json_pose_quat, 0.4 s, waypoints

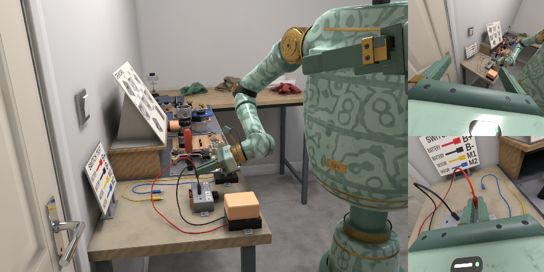R 348 -359 86, 82 -45 -36, -48 -88 0, 10. L 444 245 473, 21 -95 -22, -97 -18 -13, 110. Base. Camera 801 548 533, -44 -84 -31, -88 48 -5
{"right": {"position": [0.348, -0.359, 0.086], "rotation": [0.138, 0.798, -0.206, 0.549], "gripper": 0.010}, "left": {"position": [0.444, 0.245, 0.473], "rotation": [0.357, 0.574, -0.530, 0.512], "gripper": 0.110}, "base": [0.000, 0.000, 0.000]}

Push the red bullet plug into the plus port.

{"right": {"position": [0.345, -0.359, 0.074], "rotation": [0.153, 0.754, -0.198, 0.607], "gripper": 0.000}, "left": {"rotation": [0.356, 0.573, -0.530, 0.513]}}
